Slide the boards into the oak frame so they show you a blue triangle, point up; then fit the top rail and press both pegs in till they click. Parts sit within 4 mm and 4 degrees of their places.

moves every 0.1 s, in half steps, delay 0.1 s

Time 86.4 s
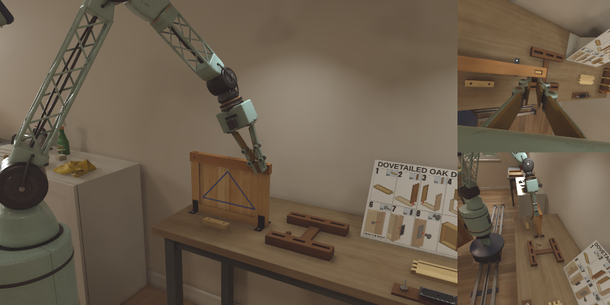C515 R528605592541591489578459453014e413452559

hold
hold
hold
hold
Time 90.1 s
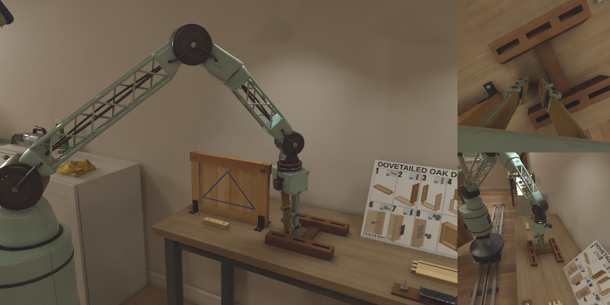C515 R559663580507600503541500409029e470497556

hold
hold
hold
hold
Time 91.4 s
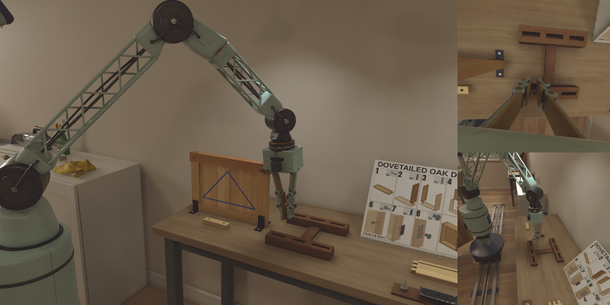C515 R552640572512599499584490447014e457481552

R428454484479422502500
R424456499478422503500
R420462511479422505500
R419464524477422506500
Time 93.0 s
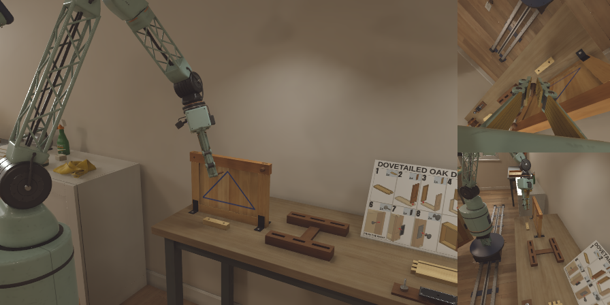C515 R480611604527593476477530593014e395447568

R414482576475432517500
R416482576475436520500
R423484572476442519500
R435486561480452516500
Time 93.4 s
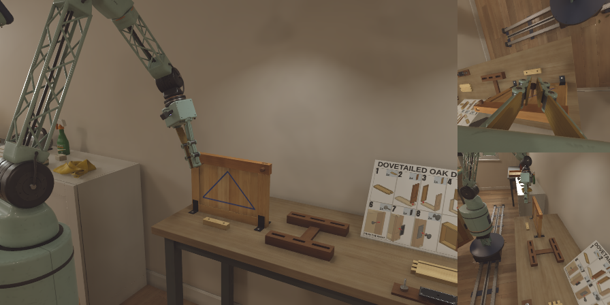C515 R462606619530591472435541564014e385447575

R456492545486466512500
R474496530492478510500
R492500517497490507500
R501500512
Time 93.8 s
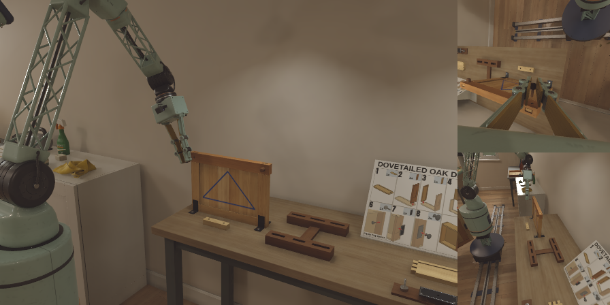C515 R456605625530591471422541547014e382447579

R506500508
R503500505
hold
hold
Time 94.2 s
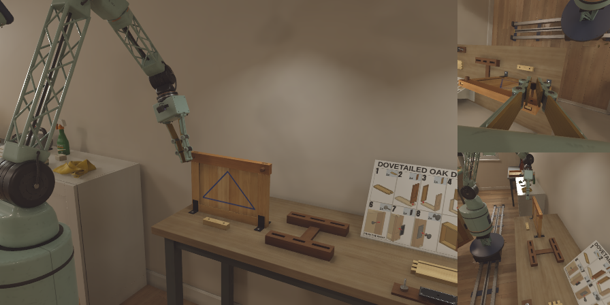C515 R456605627529591471422540548014e383448579

hold
R505500507
R508500512
R509502513
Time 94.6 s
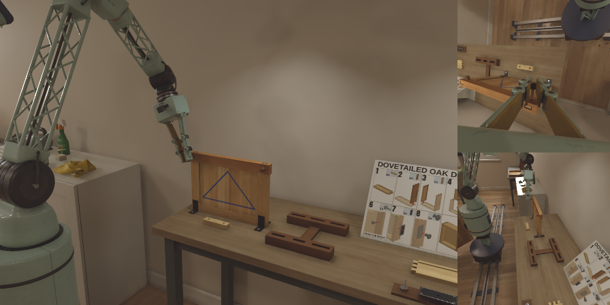C515 R457605627530591471422541548014e383448580

R508500512
R507500514
R508500516
R512502518
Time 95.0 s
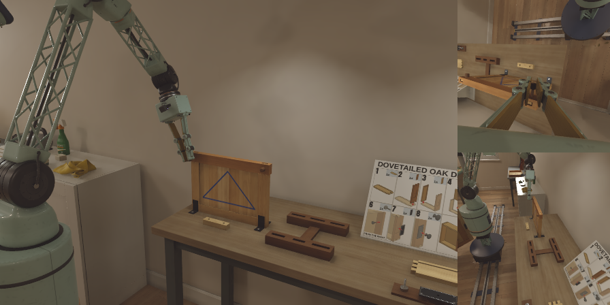C515 R459605631529591470422541548014e385449582

R511500517
R512502518
R511502517
R512502518
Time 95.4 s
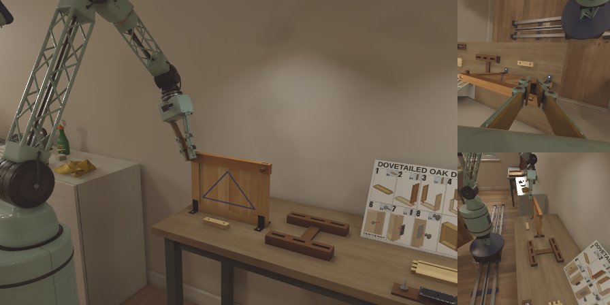C515 R460605633529591470422540548014e386450584

R512502518
hold
hold
R506502508
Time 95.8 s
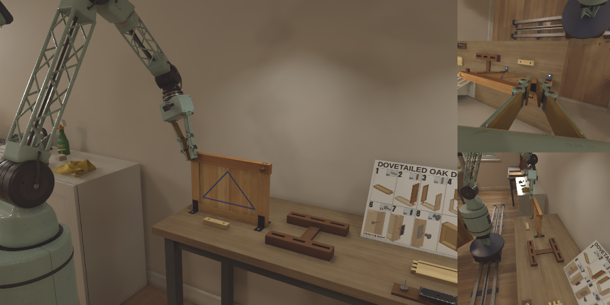C515 R461605634529591470422541548014e387451585

R502502503
R500502500
R498500497502500499500
R498500497
hold
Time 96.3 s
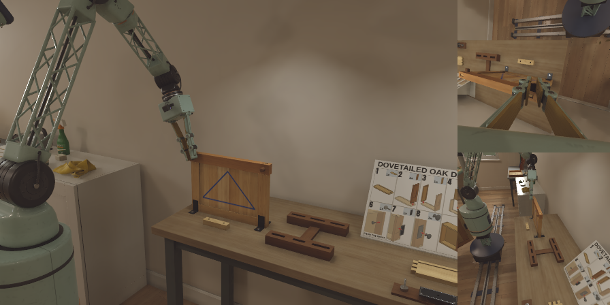C515 R461605634530591471422541548014e386450584

hold
R498500497498500501540
R498500497498500501540
R498500497500500500540
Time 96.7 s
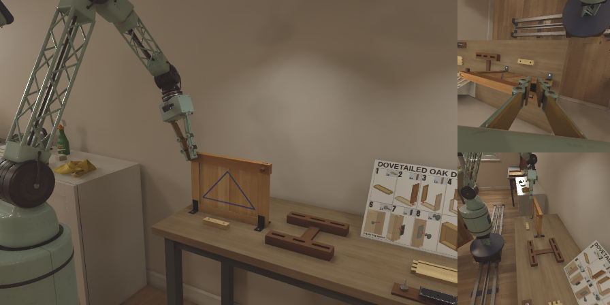C515 R461605634530591471422541548018e386450584

R500500500500500500535
hold
hold
hold
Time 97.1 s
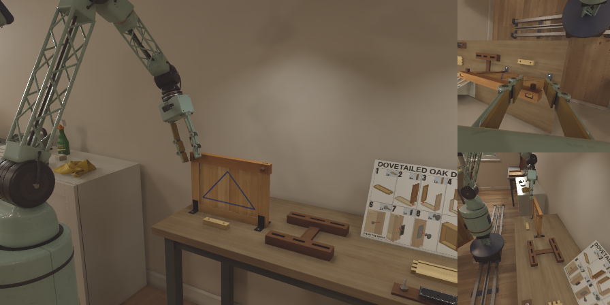C515 R461605634530591471422541548060e386450584

hold
R495496493
R485490486
R473472478
R460452477
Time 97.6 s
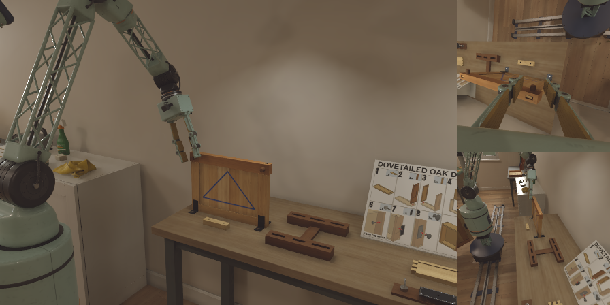C515 R459604632530591471422541548060e385449583

R454434483
R461432495
R472442505
R482458505
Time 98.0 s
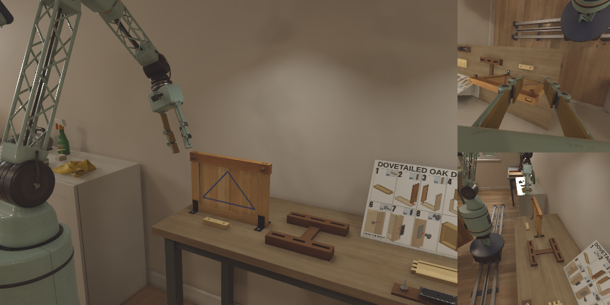C515 R450590629531591472422541548060e374443571

R489478502
R497492502
hold
hold
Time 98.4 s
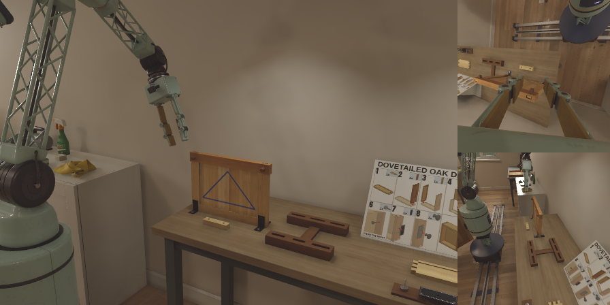C515 R448586630530591472422541548060e373442570

hold
hold
hold
hold
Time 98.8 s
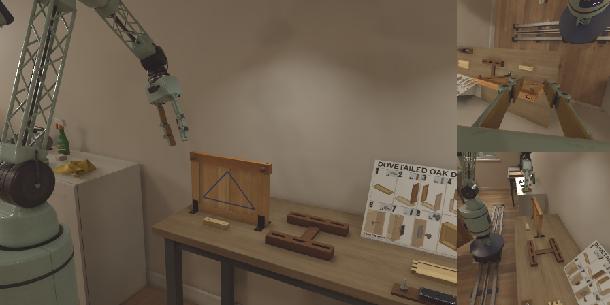C515 R449586630530591471422541548060e373442571

hold
hold
hold
hold
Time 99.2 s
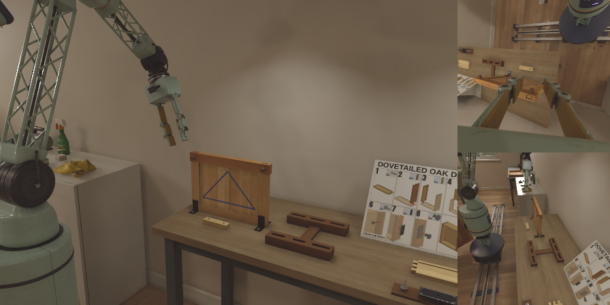C515 R449586630530591471422541548060e373442571

hold
hold
hold
hold
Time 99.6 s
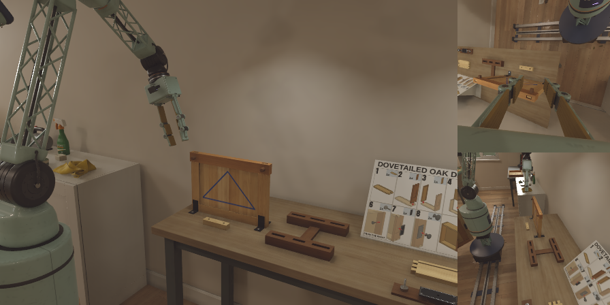C515 R449586630530591471422541548060e373442571

done
